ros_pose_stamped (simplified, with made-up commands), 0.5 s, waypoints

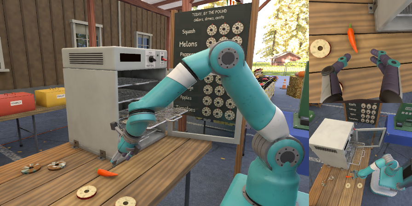R 504 168 783, 52 -12 -85, -3 -99 13, 43, tips 0 -29 122, 10 29 123, -10 29 123. Camera 48 627 1125, 55 -81 -21, -82 -57 1
pose: {position: {x: 0.5036, y: 0.1680, z: 0.7829}, orientation: {x: 0.961, y: 0.004, z: 0.269, w: 0.066}}
gripper: {position: 0.0434}
thumb: {thumb_x: 0.0000, thumb_y: -0.0291, thumb_z: 0.1218}
index: {index_x: 0.0097, index_y: 0.0287, index_z: 0.1228}
middle: {middle_x: -0.0097, middle_y: 0.0287, middle_z: 0.1228}

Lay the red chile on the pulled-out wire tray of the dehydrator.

pose: {position: {x: 0.5238, y: 0.1735, z: 0.7730}, orientation: {x: 0.961, y: 0.027, z: 0.270, w: 0.060}}
gripper: {position: 0.0446}
thumb: {thumb_x: 0.0000, thumb_y: -0.0295, thumb_z: 0.1220}
index: {index_x: 0.0097, index_y: 0.0294, index_z: 0.1228}
middle: {middle_x: -0.0097, middle_y: 0.0294, middle_z: 0.1228}
